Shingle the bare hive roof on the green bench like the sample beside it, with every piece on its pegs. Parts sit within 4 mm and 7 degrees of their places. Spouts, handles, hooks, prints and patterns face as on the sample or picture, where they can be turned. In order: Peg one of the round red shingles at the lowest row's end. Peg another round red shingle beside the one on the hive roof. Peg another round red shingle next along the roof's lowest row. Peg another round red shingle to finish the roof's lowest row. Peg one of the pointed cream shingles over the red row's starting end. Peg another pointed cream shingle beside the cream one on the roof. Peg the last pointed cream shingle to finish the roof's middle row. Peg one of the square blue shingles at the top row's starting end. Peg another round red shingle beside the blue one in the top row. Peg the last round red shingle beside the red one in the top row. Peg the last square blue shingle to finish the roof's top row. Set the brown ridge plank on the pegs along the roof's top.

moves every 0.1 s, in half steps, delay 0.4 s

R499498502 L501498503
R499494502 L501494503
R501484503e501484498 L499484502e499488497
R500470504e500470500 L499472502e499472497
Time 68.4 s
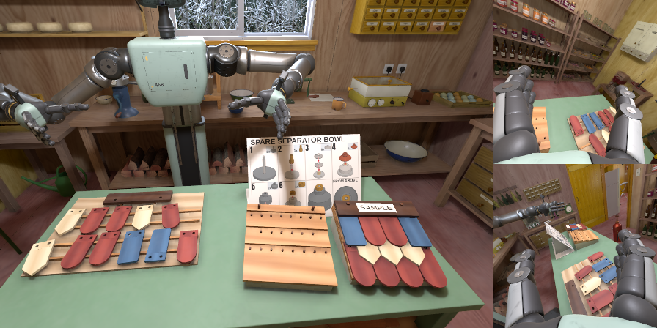C533 R367569418597507476475522406126t500425645i523574647m500574647r477574647e288597505 L507562409462506408411469535126t500576645i523426647m500426647r477426647e562554546

R500458504e498460499 L500458504e501462498
R498450504e498458495 L500448504e501462498
R499452502e500458496 L499450502e499462497
R499456502e499456497 L499456502e500460496
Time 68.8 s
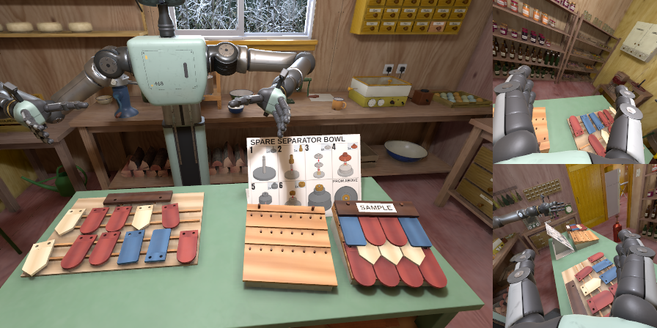C533 R367566418597507476475522406126t500425645i523574647m500574647r477574647e288595505 L507559408462506408411469535126t500576645i523426647m500426647r477426647e562553546

R501458503e499458497 L501458503e499460497
R501460503e501460498 L501460503e501462498
R499458502e501458498 L499458502e499462497
R499456502e501456498 L499454502e499460497
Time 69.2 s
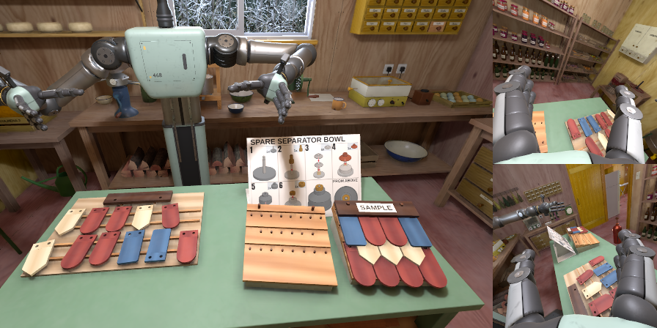C533 R367556418597507476475521406126t500425645i523574647m500574647r477574647e288587505 L506549409462507408411469535126t500576645i523426647m500426647r477426647e562544546

R498456504e500456500 L501456503e501458498
R500458504e500456500 L500458504e501458498
R501456503e498456499 L498456504e499458497
R501460503e500460500 L498460504e499462497
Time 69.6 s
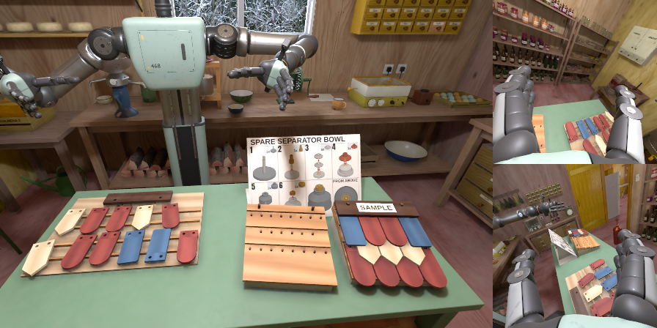C533 R367549418597507476475522406126t500425645i523574647m500574647r477574647e288578504 L507541408462506408411469535126t500576645i523426647m500426647r477426647e562535546

R499472502e501464503 L501470503e499466497
R499486502e501478503 L501488503e499482497
Le500496496
hold
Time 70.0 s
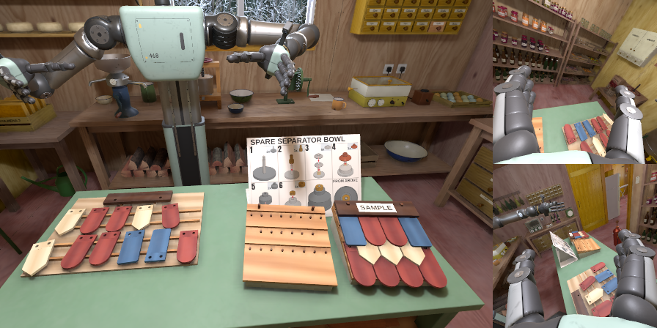C533 R367539418597507476475522406126t500425645i523574647m500574647r477574647e288568505 L506532409462507408411469535126t500576645i523426647m500426647r477426647e562526546

hold
hold
hold
B502506508
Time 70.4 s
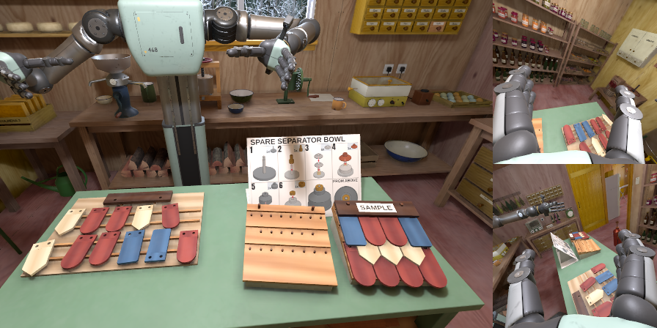C533 R367536418597507476475522406126t500425645i523574647m500574647r477574647e288563505 L507529409462507408411469535126t500576645i523426647m500426647r477426647e562521546

B506517523
B509530540
L520504501 B512540553
B514546561
B514546561
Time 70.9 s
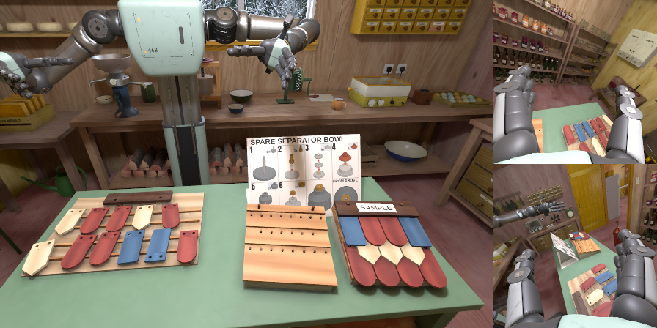C533 R368536418597507477476522405126t500425645i523574647m500574647r477574647e289563504 L508528409463507407411470534126t500576645i523426647m500426647r477426647e563521548

B512542555
B509533544
B505519527
B503507513
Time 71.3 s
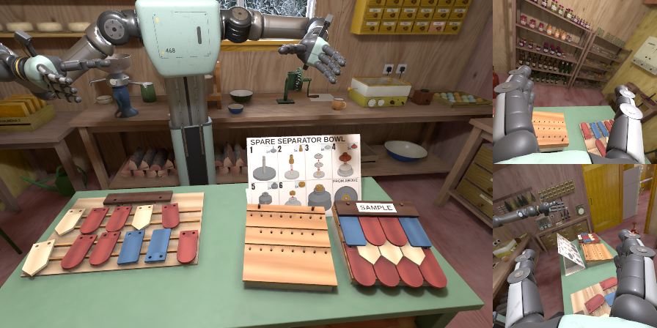C533 R406536411599507492490522403126t500425645i523574647m500574647r477574647e315563484 L546529423477507403407469520126t500576645i523426647m500426647r477426647e578521569

B505507514
B512516529
B520528546
R528496507 B526536557
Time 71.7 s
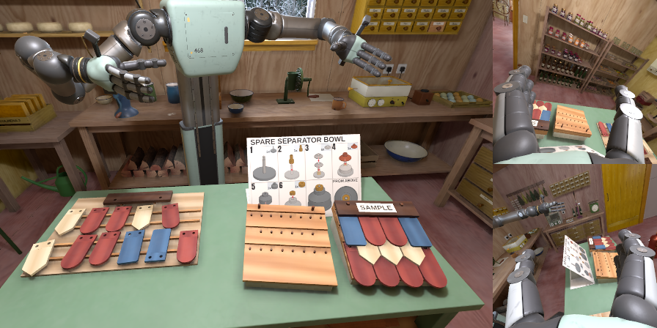C533 R442535411600508505503521402126t500425645i523574647m500574647r477574647e339563471 L578529442490506401405469508126t500576645i523426647m500426647r477426647e590520589

B527539562
B526539562
B523534554
B517524540
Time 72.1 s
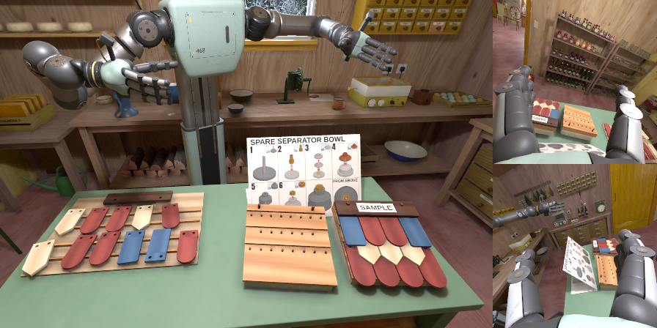C533 R456536408599506513512522403126t500425645i523574647m500574647r477574647e355563460 L589527450499507400404471499126t500576645i523426647m500426647r477426647e594521600

B509513524
hold
hold
hold
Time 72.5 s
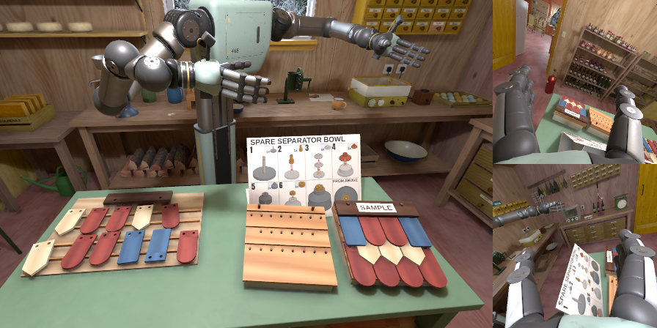C533 R507536412595508531529522407126t500425645i523574647m500574647r477574647e392563444 L631529477516506402407469483126t500576645i523426647m500426647r477426647e602521624

hold
hold
hold
hold
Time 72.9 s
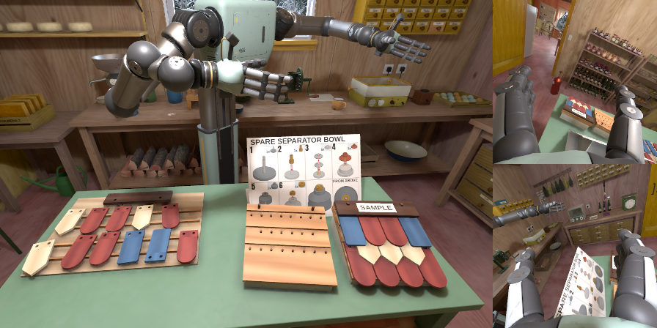C533 R514535414594507535533522408126t500425645i523574647m500574647r477574647e400563441 L634528484520506402407470479126t500576645i523426647m500426647r477426647e603521630

hold
hold
hold
R487498495t500503500i500497500m500497500r500497500
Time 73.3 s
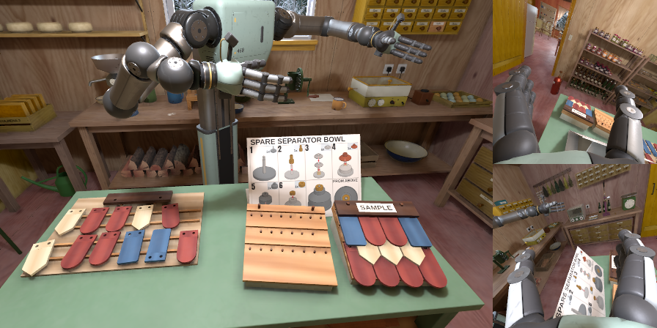C533 R514536413594507535533522408126t500425645i523574647m500574647r477574647e400563441 L635529484520507402407469479126t500576645i523426647m500426647r477426647e603521629

R473500486498500499500t500506500i500494500m500494500r500494500
R454518472491504500500t500509500i500491500m500491500r500491500
R435538460484508501500t500510500i500490500m500490500r500490500
R426554451480516508500t500510500i500490500m500490500r500490500
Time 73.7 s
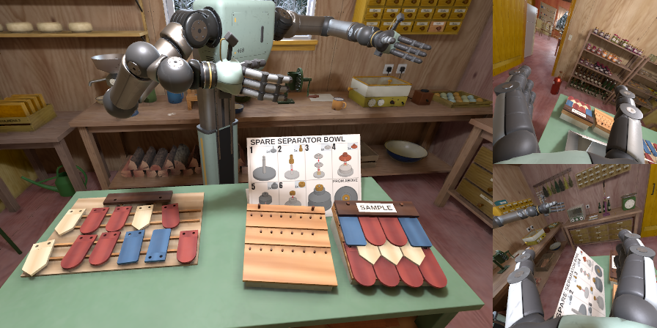C533 R514536414594507535533522408126t500425645i523574647m500574647r477574647e400563441 L635528484520506402407469479126t500576645i523426647m500426647r477426647e603521629

R428562448481524515500t500508499i500489499m500489499r500489499
R431566449483528520500t500506499i500489499m500489499r500489499
R435568451484532523500t500506500i500489500m500489500r500489500
R439572453485538526500t500507500i500490500m500490500r500490500
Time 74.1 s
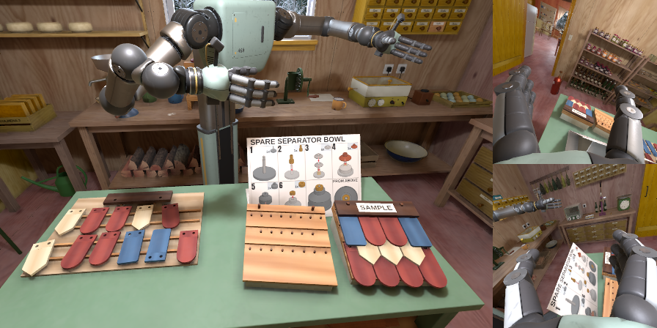C533 R507538409594508532531517406115t500432645i523566647m500566647r477566647e395562444 L635528484520506402407469479126t500576645i523426647m500426647r477426647e603521629

R440574458488544528500t500508499i500489500m500489500r500489500
R439576462491548527500t500509500i500495500m500495500r500495500
R441578466494550526500t500509500i500495500m500495500r500495500
R443584471496554525500t500510500i500497500m500497500r500497500
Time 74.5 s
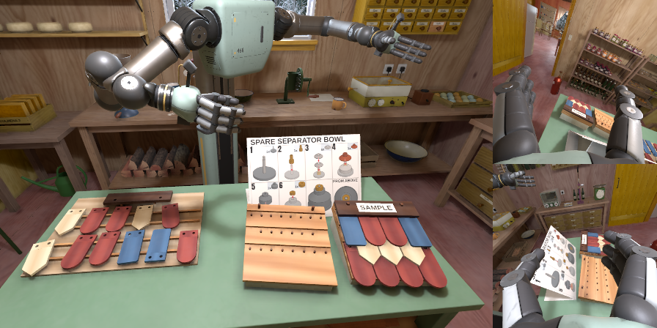C533 R490555395596525509508505400091t500442645i523551646m500551646r477551646e388561453 L635528484520506402407469479126t500576645i523426647m500426647r477426647e603521629

R447584476498554526500t500501500i500498500m500498500r500498500e498530571
R448590483501556525500t500512499i500492499m500492499r500492499e505530570
R453592487503556521500t500500499i500499500m500499500r500499500e516536566
R458596494505554521500t500503499
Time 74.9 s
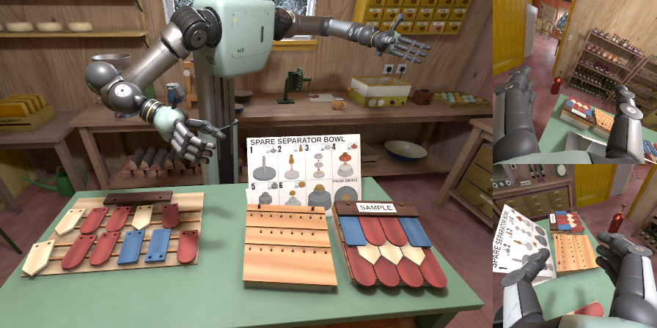C533 R477572385587543474473497404073t500451645i523542646m500542646r477542646e385568467 L635528484520506402407469479126t500576645i523426647m500426647r477426647e603521629

R462598499507552522500t500501501
R467600503510550521500t500502500
R471602508513546518500
R478606511516540517500t500501500e543534526
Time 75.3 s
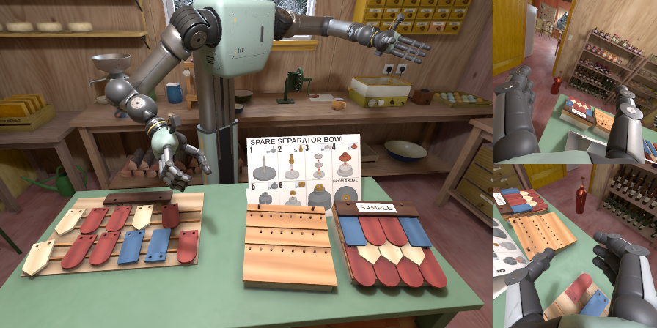C533 R465592380561556443438489423060t500459645i523536646m500536646r477536646e386575482 L635528484520506402407469479126t500576645i523426647m500426647r477426647e603521629

R485608512517534515500e532524512
R489604512518526514500e522516500
R492594512515516510500e514510489
R495572506511508505500e505504489
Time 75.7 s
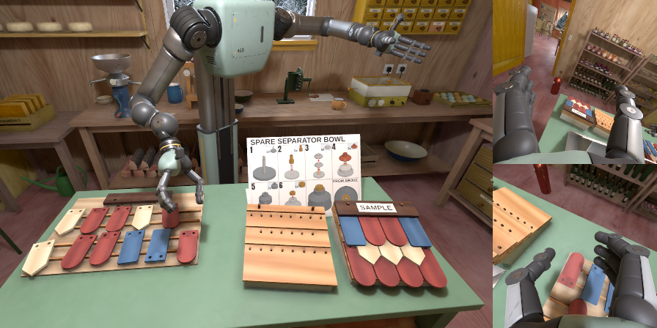C533 R456615379528568432416483449061t500459645i523539646m500539646r477539646e395584493 L635528484520506402407469479126t500576645i523426647m500426647r477426647e603521629

R496546503
R497520501
R497504501500500500500
hold
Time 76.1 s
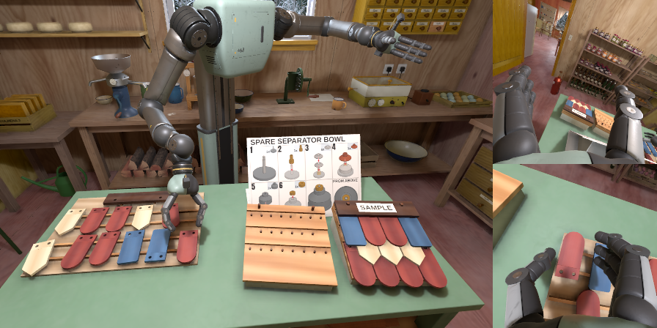C533 R453638382507578438409480464061t500460645i523539646m500539646r477539646e400588494 L635528484520506402407469479126t500576645i523426647m500426647r477426647e603521629

hold
hold
hold
hold
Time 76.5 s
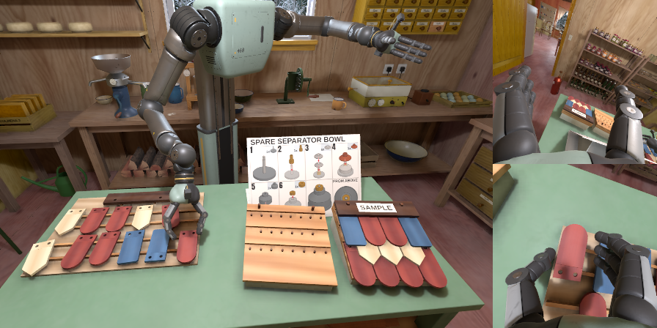C533 R453644382506579439409480465061t500460645i523539646m500539646r477539646e400588493 L635528484520506402407469479126t500576645i523426647m500426647r477426647e603521629

hold
R499498502
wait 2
R500508500
R501520498
R500534496
R500540496t500502500i500498500m500498500r500498500
R501536498t500505500i500495500m500495500r500495500
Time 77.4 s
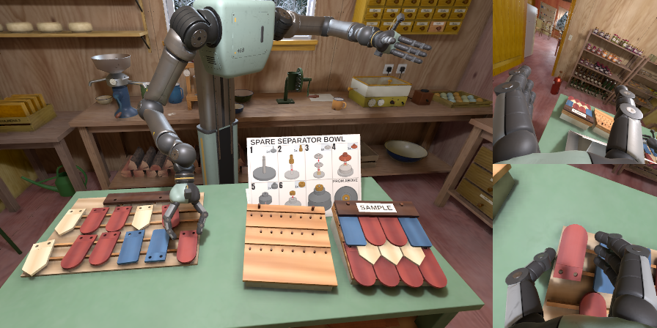C533 R453644382506579439409480465061t500460645i523539646m500539646r477539646e401588493 L635528484520506402407469479126t500576645i523426647m500426647r477426647e603521629

R500526500
R499514502t500505500i500495500m500495500r500495500
Rt500505500i500495500m500495500r500495500
Rt500501500i500499500m500499500r500499500
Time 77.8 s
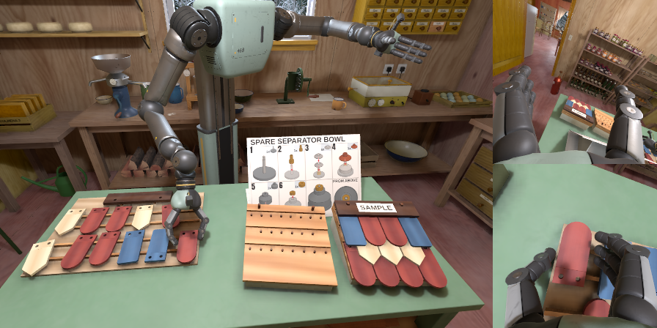C533 R453651381506579439409480465061t500460645i523539646m500539646r477539646e401589491 L635528484520506402407469479126t500576645i523426647m500426647r477426647e603521629

Rt500513497i500495499m500495499r500493499
Rt500525492i500489497m500489497r500486497
R497496501t500533488i500484496m500484496r500481496
R498484499t500526491i500489497m500489497r500479495e495498497
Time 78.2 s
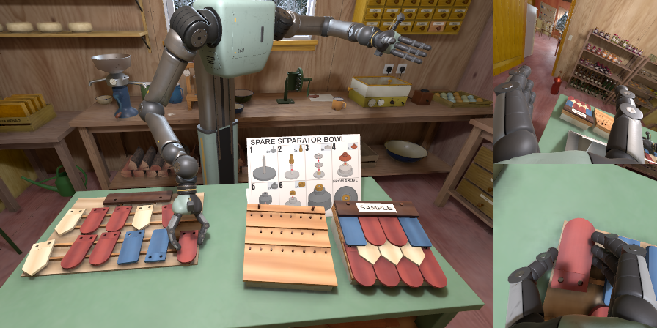C533 R454654381506579439409480465051t500464645i523533646m500533646r477534647e402589491 L635528484520506402407469479126t500576645i523426647m500426647r477426647e603521629

R503466499t500520494i500493499m500493499r500476496e496498495
R516444490500502500500t500511498i500500502m500501502r500477497e507504490
R533428479500504500500t500505500i500505503m500505503r500480498e524512479
R557430466498506499500t500502500i500507502m500508502r500482498e540518457
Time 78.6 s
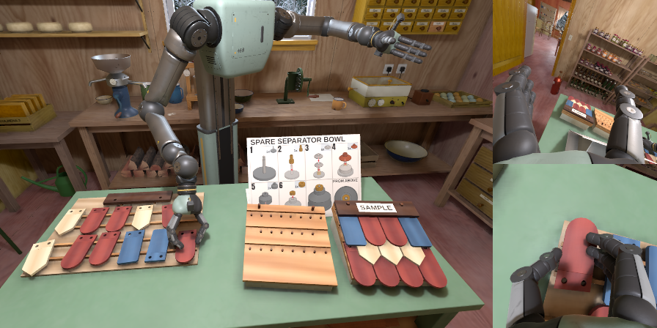C533 R454654381506579439409480465032t500473643i523523644m500523644r477539647e402589491 L635528484520506402407469479126t500576645i523426647m500426647r477426647e603521629

R575442458498506499500t500501500i500507501m500508502r500485498e548518437
R584456453500508500500t500501500i500505501e550512420
R588466450500510500500t500501500i500504501m500502501r500489499e551502409
R591476450498510499500t500501500m500501500
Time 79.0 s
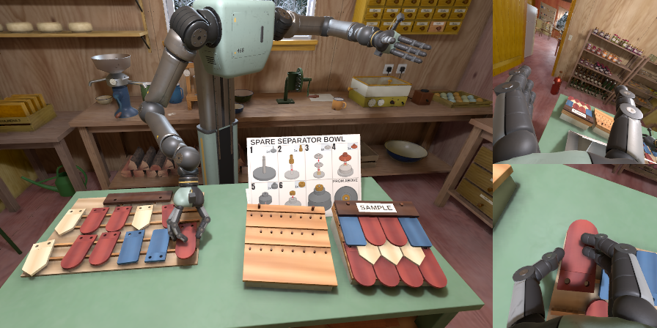C533 R457643379505579439408480466028t500474644i523519645m500520645r477541647e404590489 L635528484520506402407469479126t500576645i523426647m500426647r477426647e603521629

R592484451498508499500i500502500r500491499
R593494449498508499500t500502500i500502500m500501500r500492499
R593504449497508501500t500504499i500501500r500492499
R583522457497506501500t500506499i500499500m500499500r500489499
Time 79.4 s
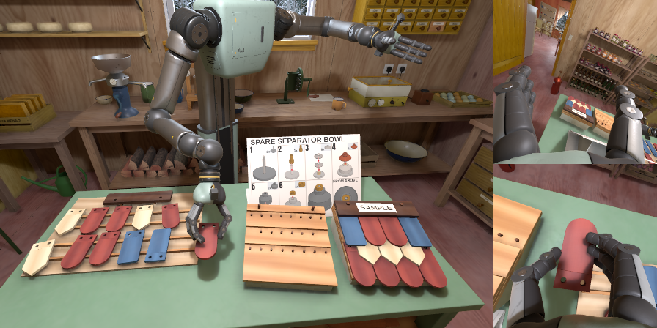C533 R473634370502579438406480471040t500469645i523525646m500527646r477537647e414592472 L635528484520507402407469479126t500576645i523426647m500426647r477426647e603521629

R570536464498504499500t500507498m500498499r500489498
R542538479t500508498e548490473
R517532493t500507499r500491499e522496487
R503518499
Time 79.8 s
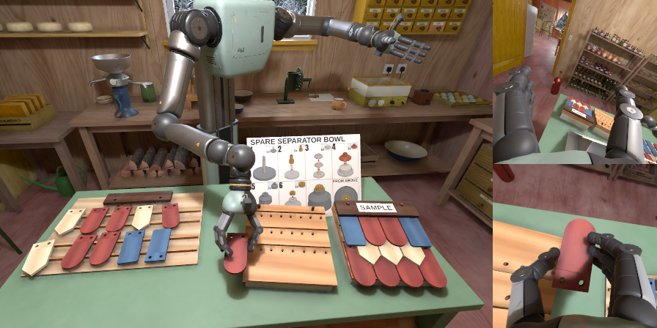C533 R496632357496578437404479479043t500467645i523528646m500528646r477536647e429589453 L635528484520507402407469479126t500576645i523426647m500426647r477426647e603521629

R499506502
Rt500506499
Rt500505499m500501501
Ri500501500r500491499
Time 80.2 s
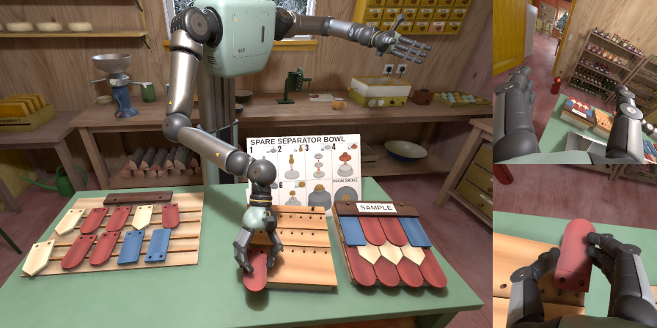C533 R506640351495577437404479482041t500467645i523527646m500526646r477535647e439587446 L635529484520507402407469479126t500576645i523426647m500426647r477426647e603521630

Rt500504499
hold
Rr500492499
Rt500505499r500490498
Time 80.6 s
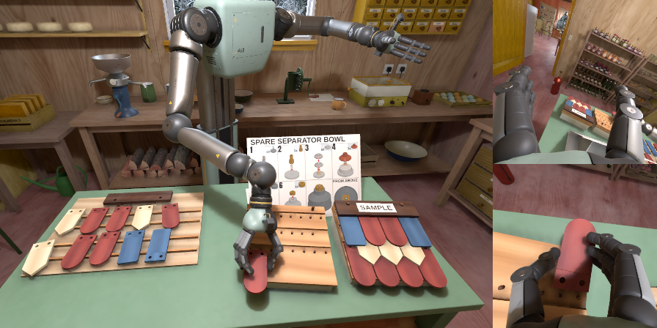C533 R506641351495577437404479481041t500467645i523527646m500526646r477536647e440587446 L635528484520506402407469479126t500576645i523426647m500426647r477426647e603521629

Rt500507499i500499500m500499500
Rr500489498
Rr500490499
Rr500491499
R498498504t500506499
R497498510504500502500t500505499r500492499
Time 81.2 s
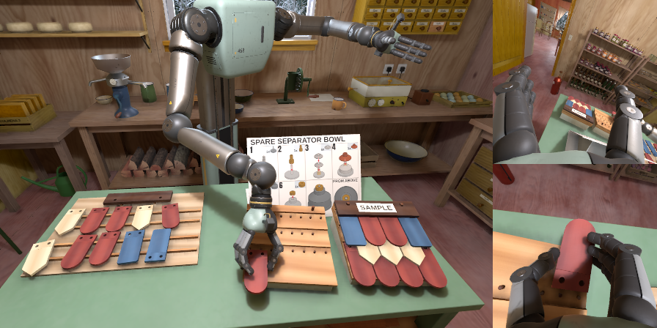C533 R506641351496577437404479481042t500467645i523527646m500527646r477535647e440587446 L635528484520506402407469479126t500576645i523426647m500426647r477426647e603521630

R495498518505500503500i500501500m500501500
R495498527504500505500
R495502531t500504500
R497506523502500501500
R496510512t500506499r500491498
R498508504i500499500r500490498
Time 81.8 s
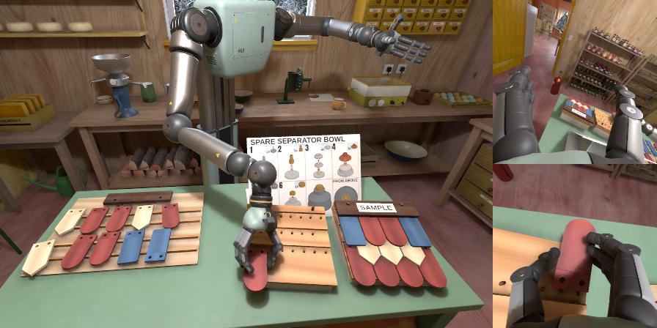C533 R506641353495578438404479481041t500467645i523527646m500527646r477535647e439588447 L635528484520506402407469479126t500576645i523426647m500426647r477426647e603521629

R499508502r500492499
R499504502
hold
Rt500505499
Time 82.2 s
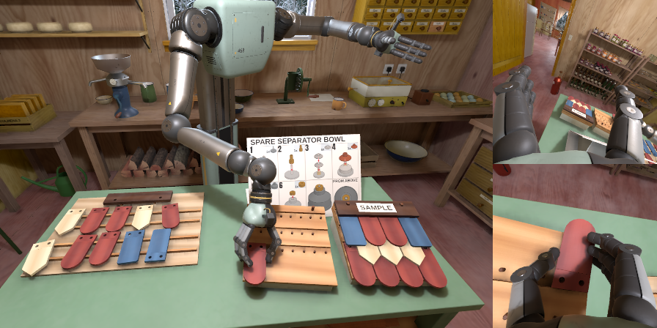C533 R506642358494579439405477480043t500466646i523527646m500527646r477535647e438589448 L635528484520506402407469479126t500576645i523426647m500426647r477426647e603521629

Ri500501500
hold
hold
Rt500502500r500496500
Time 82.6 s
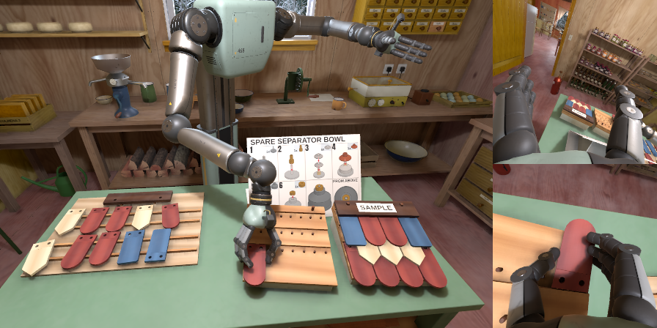C533 R506644358494579440405477480042t500467645i523527646m500527646r477535647e438589449 L635528484520506402407469479126t500576645i523426647m500426647r477426647e603521629

Rt500501500i500499500r500500501
Rt500499500i500500499m500501500r500501500
Ri500501500
R497496501t500498500i500502500m500502500r500500499
R497494501m500502500r500501500
R497484501t500494500i500506500m500506500r500505500
